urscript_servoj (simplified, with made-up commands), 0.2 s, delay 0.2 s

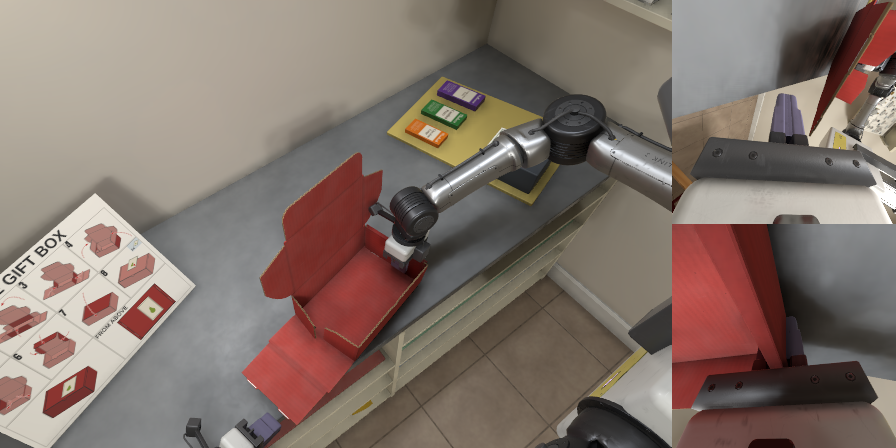R joints 85 6 -104 85 90 -68 64, 488 89 36, -5 15 -99, 26 -95 -15, 9. L joints 10 89 -44 88 159 -62 -25, 374 505 34, 22 -82 -53, 14 -51 85, 0. Torso joints 454. Base. Camera 170 409 880, 49 -26 -83, -57 -82 -8
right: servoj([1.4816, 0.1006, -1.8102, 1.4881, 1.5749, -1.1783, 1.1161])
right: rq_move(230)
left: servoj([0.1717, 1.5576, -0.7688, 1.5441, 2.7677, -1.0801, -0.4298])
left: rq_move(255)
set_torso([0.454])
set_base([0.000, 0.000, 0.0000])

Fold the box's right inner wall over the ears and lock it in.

right: servoj([1.4817, 0.1043, -1.8094, 1.4909, 1.5744, -1.1761, 1.1150])
right: rq_move(252)
left: servoj([0.1812, 1.5418, -0.7605, 1.5991, 2.7345, -1.0263, -0.3834])
